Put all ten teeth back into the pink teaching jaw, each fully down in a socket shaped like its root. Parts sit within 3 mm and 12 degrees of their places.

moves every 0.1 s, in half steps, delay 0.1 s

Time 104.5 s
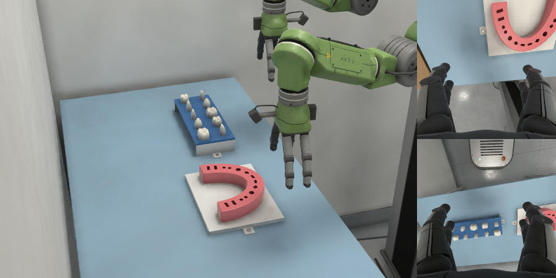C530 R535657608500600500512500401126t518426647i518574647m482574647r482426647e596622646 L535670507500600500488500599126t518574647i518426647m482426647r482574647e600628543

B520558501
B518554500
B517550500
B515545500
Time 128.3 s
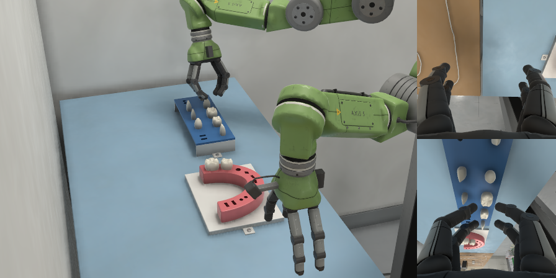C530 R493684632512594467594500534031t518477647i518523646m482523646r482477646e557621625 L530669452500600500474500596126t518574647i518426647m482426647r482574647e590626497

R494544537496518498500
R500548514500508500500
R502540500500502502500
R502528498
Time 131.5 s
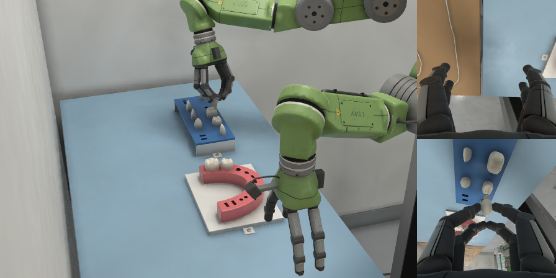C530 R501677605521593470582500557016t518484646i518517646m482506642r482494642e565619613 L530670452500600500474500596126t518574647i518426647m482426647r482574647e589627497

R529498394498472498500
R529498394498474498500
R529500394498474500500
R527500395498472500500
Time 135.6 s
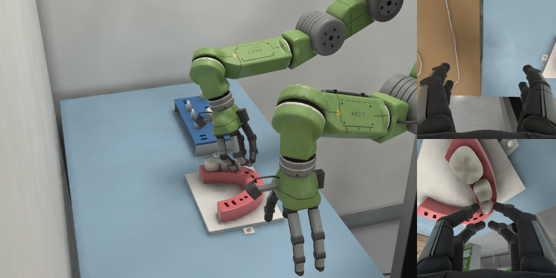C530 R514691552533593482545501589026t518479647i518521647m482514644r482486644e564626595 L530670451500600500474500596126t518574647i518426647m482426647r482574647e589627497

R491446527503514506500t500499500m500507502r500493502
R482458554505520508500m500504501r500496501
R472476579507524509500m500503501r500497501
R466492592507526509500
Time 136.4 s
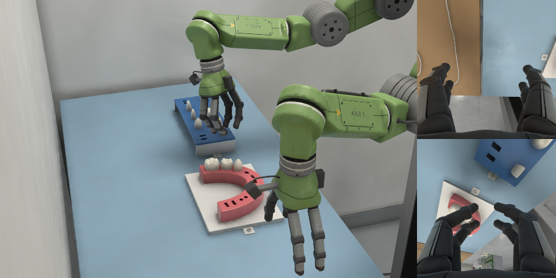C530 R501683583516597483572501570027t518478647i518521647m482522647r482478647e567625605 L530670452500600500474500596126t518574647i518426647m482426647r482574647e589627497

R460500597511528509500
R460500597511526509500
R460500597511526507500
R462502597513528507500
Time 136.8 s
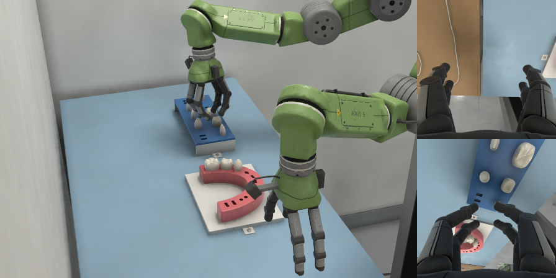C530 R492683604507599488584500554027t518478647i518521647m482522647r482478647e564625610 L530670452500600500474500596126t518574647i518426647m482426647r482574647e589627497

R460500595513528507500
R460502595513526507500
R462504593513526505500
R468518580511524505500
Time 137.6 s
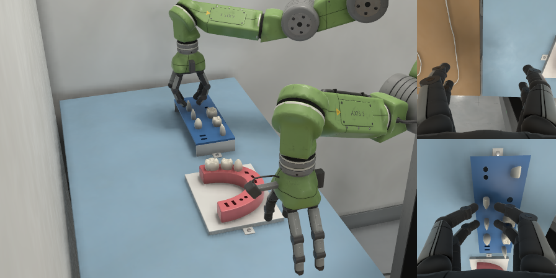C530 R479692633501600499597500526027t518478647i518521647m482522647r482478647e555627618 L530669452500600500474500596126t518574647i518426647m482426647r482574647e590627497

R504530498
R504514498
R502504498
hold
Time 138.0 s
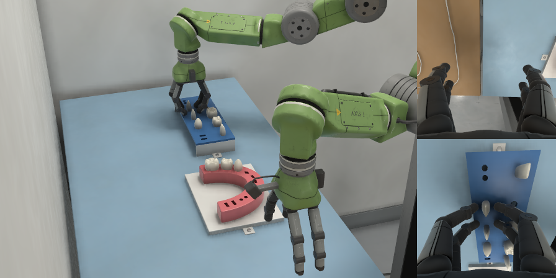C530 R479697633500600500597500526027t518478647i518521647m482522647r482478647e555628618 L530670452500600500474500596126t518574647i518426647m482426647r482574647e590627497

R502500500
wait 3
R504498500
hold
hold
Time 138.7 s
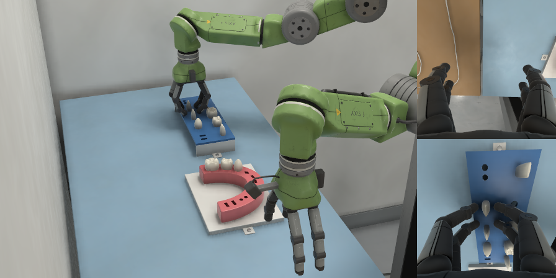C530 R479697633500600500597500526027t518478647i518521647m482522647r482478647e555628618 L530670452500600500474500596126t518574647i518426647m482426647r482574647e589627497

hold
Rt500505500i500495500m500495500r500505500
Rt500506500
Rt500506500i500495500m500495500r500505500
Rt500506500i500495500m500495500r500505500
Rt500506500i500495500m500495500r500505500
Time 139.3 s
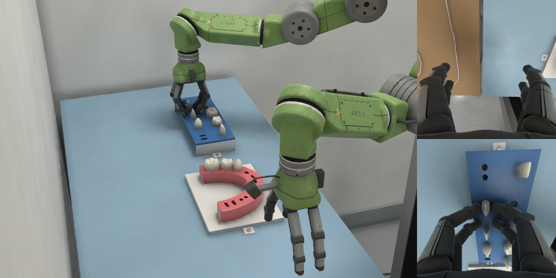C530 R479697633500600500597500526016t518485647i518517647m482517647r482483647e555628618 L530670452500600500474500596126t518574647i518426647m482426647r482574647e589627497

Rt500506500i500495500m500495500r500505500
Rt500501500i500499500m500495500r500506500
Rt500500499m500495500r500505500
Rm500494500r500506500
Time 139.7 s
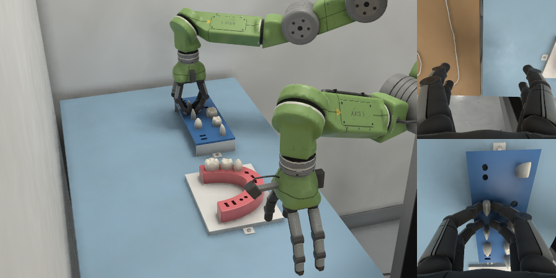C530 R479697633500600500597500526011t518487648i518515647m482511647r482489647e555628618 L530670452500600500474500596126t518574647i518426647m482426647r482574647e589627497

Rm500494500r500506500
Rt500503499i500495499m500498499r500503499
Rt500507497i500490496m500493496r500507496
Rt500511496i500485494m500488493r500512493
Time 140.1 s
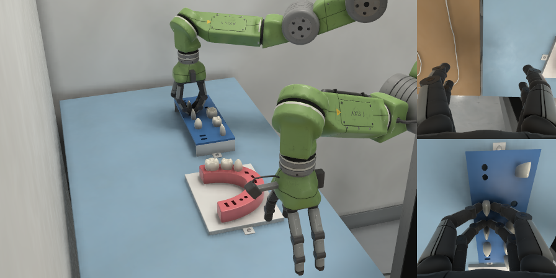C530 R479697633500600500597500526011t518487647i518514647m482507647r482493647e555628618 L530670452500600500474500596126t518574647i518426647m482426647r482574647e589627497

Rt500512495i500484493m500487493r500513493
R502492500
R502474500
R504452498500498500500
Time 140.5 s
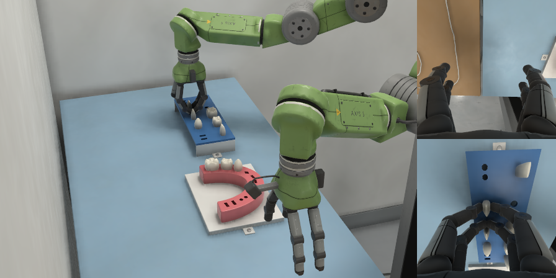C530 R479696633500600500597500526009t518488646i518513647m482506646r482495646e555628618 L530670452500600500474500596126t518574647i518426647m482426647r482574647e589627497

R507430491500494500500
R515424474500490500500
R525440449500488500500
R536464428500486498500
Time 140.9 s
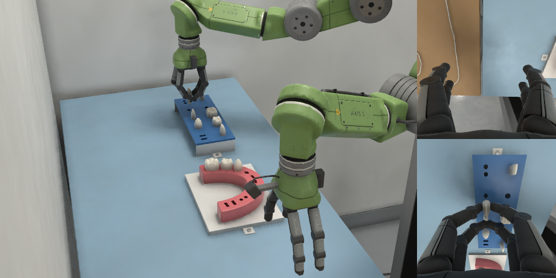C530 R481682629499600500595501531009t518488646i518513647m482506646r482495646e559624616 L530669452500600500474500596126t518574647i518426647m482426647r482574647e590627497

R543484411500484498500
R546496405500484500500
R548500404500484500500
R548500404500484498500
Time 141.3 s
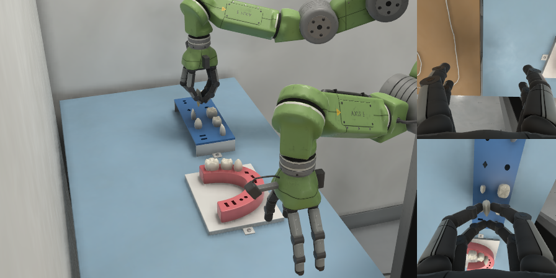C530 R490679610499600500591501541009t518488646i518513647m482506646r482495646e568626609 L530670452500600500474500596126t518574647i518426647m482426647r482574647e589627497

R546500405498484498500
R546500405498484498500
R546500405498484500500
R548500404498484500500
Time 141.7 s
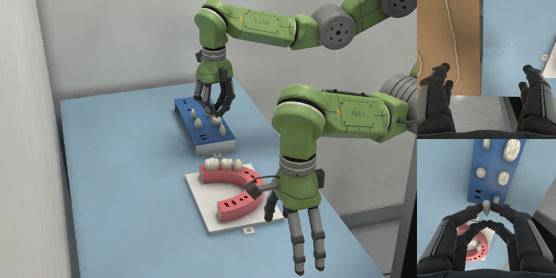C530 R499679589500600501586500552009t518488646i518513647m482506646r482495646e575628605 L530670452500600500474500596126t518574647i518426647m482426647r482574647e589627497

R548500404500484498500
R546498406500484498500
R544500407498484500500
R544500407498484500500
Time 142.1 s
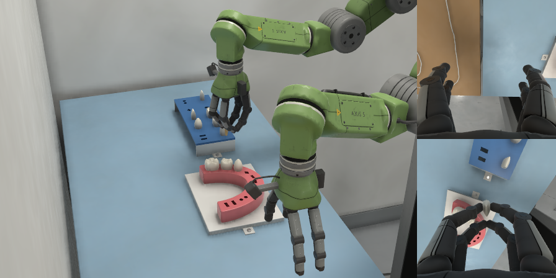C530 R509679569500600501579500562009t518488646i518513647m482506646r482495646e578629600 L530670451500600500474500596126t518574647i518426647m482426647r482574647e589627497

R545502411498486498500
R540506419498486498500
R530520440498488500500
R520530464498492500500
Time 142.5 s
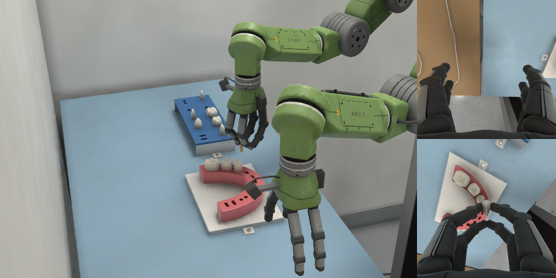C530 R517680550500600501572499570009t518488646i518513647m482506646r482495646e579630596 L530670451500600500474500596126t518574647i518426647m482426647r482574647e589627497

R510532485498496500500
R504522498
R500510504
R500502504
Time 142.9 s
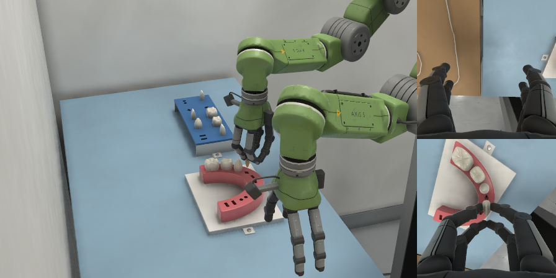C530 R519686547500600500570500572009t518488646i518513647m482506646r482495646e579632595 L530670451500600500474500596126t518574647i518426647m482426647r482574647e589627497

hold
hold
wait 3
R500498504
hold
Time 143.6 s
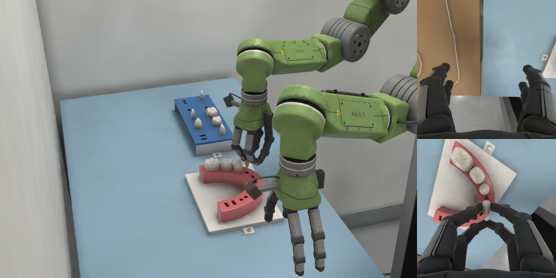C530 R519686547500600500570500572009t518488646i518513647m482506646r482495646e579632595 L530670451500600500474500596126t518574647i518426647m482426647r482574647e589627497

hold
hold
R502516502498502498500
R502530502496504496500
R502536502
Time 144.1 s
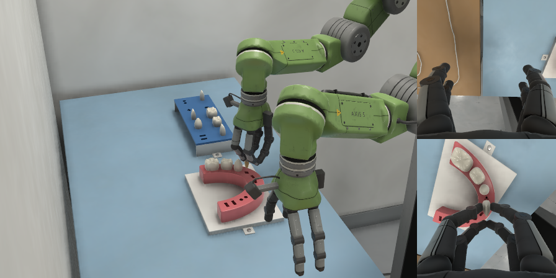C530 R519689547501600499570500571009t518488646i518513647m482506646r482495646e579633596 L530670451500600500474500596126t518574647i518426647m482426647r482574647e589627497

R500534502
R502528502
R502518502
R502508502
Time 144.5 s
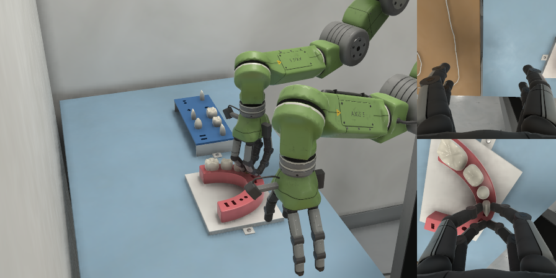C530 R519695547502600498571500570009t518488646i518513647m482506646r482495646e579635596 L530670451500600500474500596126t518574647i518426647m482426647r482574647e589627497

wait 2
Rt500505498i500492497m500494497r500506497
R502498502t500501500i500500501m500499500r500501500
Rt500499500i500501500m500501500r500499500
Rt500499500i500502500m500501500r500498500
Rt500498499i500502499m500502499
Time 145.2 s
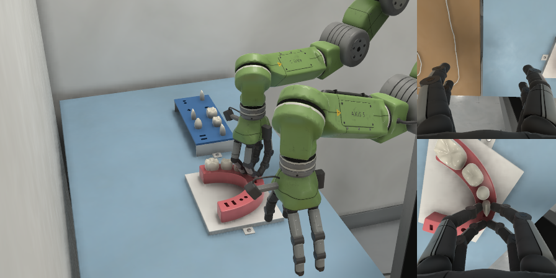C530 R519696547501600498571500570013t518486647i518515647m482508646r482492646e579635596 L530670451500600500474500596126t518574647i518426647m482426647r482574647e589627497

Rt500497500i500503500m500503500r500498500
R500498502t500498500i500501500m500504500r500496500
R500482502t500494500i500506500m500509501r500490500
R500462504t500496500i500504500m500509501r500490501
R498448516500504500500i500502500
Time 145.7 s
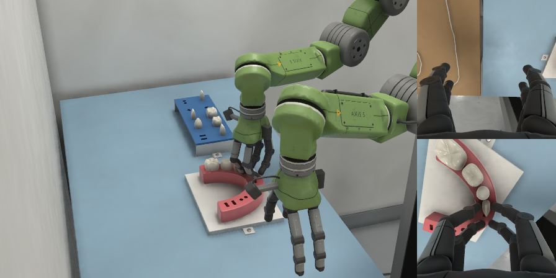C530 R519693547501600498571500570021t518482647i518519647m482514646r482486646e579634596 L530670451500600500474500596126t518574647i518426647m482426647r482574647e589627497

R492446535500508500500
R483458564500512500500m500502500r500498500
R476478591502514500500
R471492606502514500500
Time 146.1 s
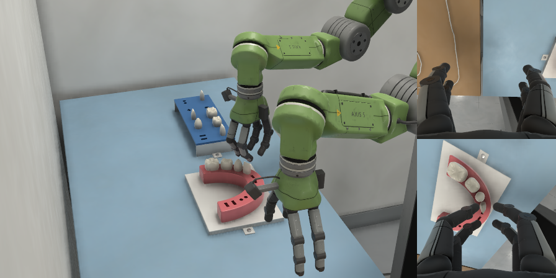C530 R516684557501600498576501565023t518480647i518520647m482519647r482481647e580632600 L530670451500600500474500596126t518574647i518426647m482426647r482574647e589627497

R469498608502514500500
R469500608502514500500
R471500608502514500500
R471500608502514502500
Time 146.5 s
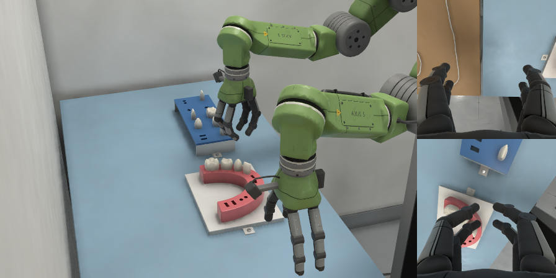C530 R509683579501600498582500557023t518480647i518520647m482520647r482481647e581631605 L530670452500600500474500596126t518574647i518426647m482426647r482574647e589627497

R470500610502516502500
R470500610502516500500
R469500608502514500500
R469500608502514502500
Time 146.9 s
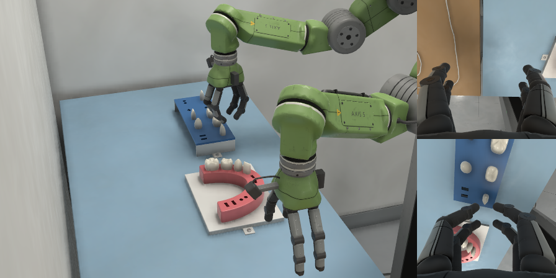C530 R503683602501600498588500548023t518480647i518520647m482520647r482481647e578630609 L530670451500600500474500596126t518574647i518426647m482426647r482574647e589627497

R469498608502514502500
R469498608502514502500
R469500608502514502500
R469500608502514502500
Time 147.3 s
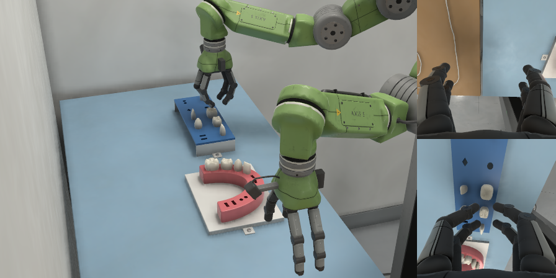C530 R496684625500600498592500538023t518480647i518520647m482520647r482481647e571629615 L530670452500600500474500596126t518574647i518426647m482426647r482574647e589627497

R471502606504514500500
R474514591504514500500
R480528573502512502500
R489542543502508502500
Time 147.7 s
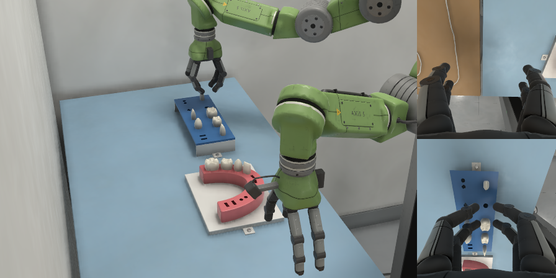C530 R490686646501600499596500529023t518480647i518520647m482520647r482481647e562628622 L530670452500600500474500596126t518574647i518426647m482426647r482574647e589627497

R496550519502504502500
R500544502
R502530498
R504516498
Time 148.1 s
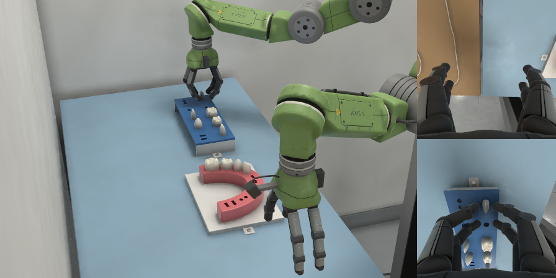C530 R489695650500600500597500526023t518480647i518520647m482520647r482481647e561631623 L530669452500600500474500596126t518574647i518426647m482426647r482574647e589627497

hold
R502500500
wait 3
R502498498
hold
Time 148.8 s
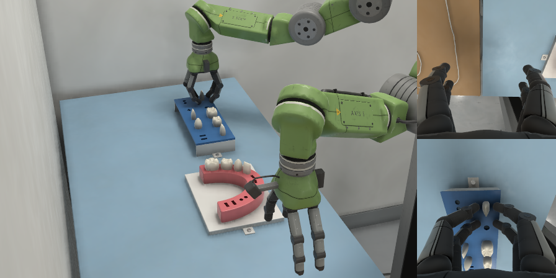C530 R489697650500600500597500526023t518480647i518520647m482520647r482481647e561631623 L530670452500600500474500596126t518574647i518426647m482426647r482574647e589627497

hold
hold
Rt500505500i500495500m500495500r500505500
hold
Rt500505500i500494500m500495500r500505500
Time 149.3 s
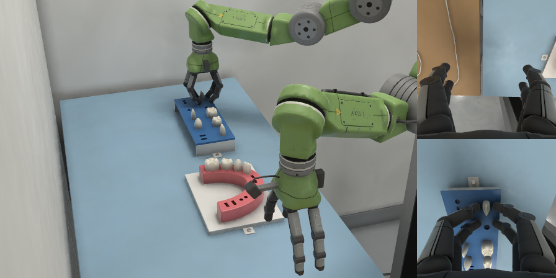C530 R489697650500600500597500526016t518484647i518516647m482516647r482484647e561631623 L530670452500600500474500596126t518574647i518426647m482426647r482574647e589627497

Rt500505500i500494500m500495500r500505500
Rt500505500i500494500m500495500r500505500
Rt500505500i500494500m500495500r500505500
Rt500500499i500499500m500495500r500505500
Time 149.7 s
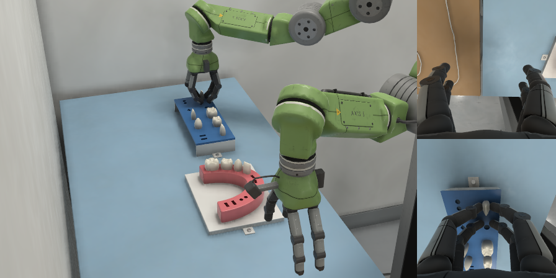C530 R489697650500600500597500526009t518488647i518513648m482511647r482489647e561631623 L530670452500600500474500596126t518574647i518426647m482426647r482574647e589627497

Ri500500499m500495500r500505500
Rm500494500r500506500
R502500500t500506499i500491497m500496498r500504498
Rt500510497i500485495m500491495r500509495
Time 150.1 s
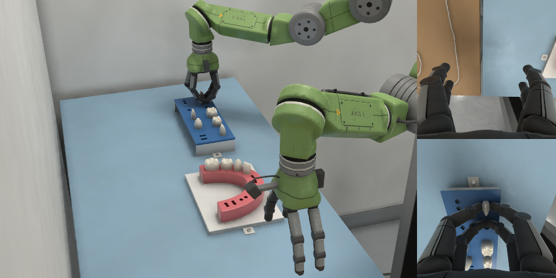C530 R489697650500600500597500526009t518487647i518513647m482507647r482493647e561631623 L530670452500600500474500596126t518574647i518426647m482426647r482574647e589627497

Rt500513495i500481492m500487492r500513492
R502492500
R502472500
R504448496
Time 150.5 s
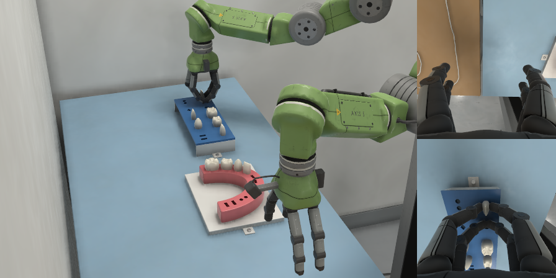C530 R489694650500600500597500526007t518488647i518511647m482506645r482495645e562630623 L530670452500600500474500596126t518574647i518426647m482426647r482574647e589627497

R507426487500498500500
R511424469
R520444440500496500500e521480476 Le498502500
R529468412
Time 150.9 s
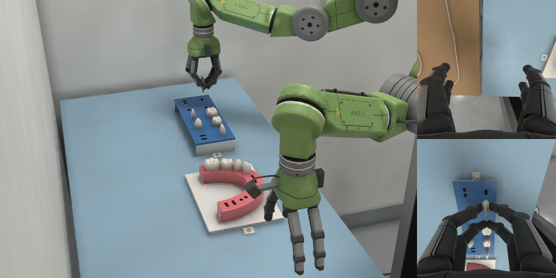C530 R491681643499600501596501528007t518488647i518511647m482506645r482495645e565627620 L530670452500600500474500596126t518574647i518426647m482426647r482574647e589627497

R533486398498494498500
R533496394498494498500
R533500394
R535502394500496500500
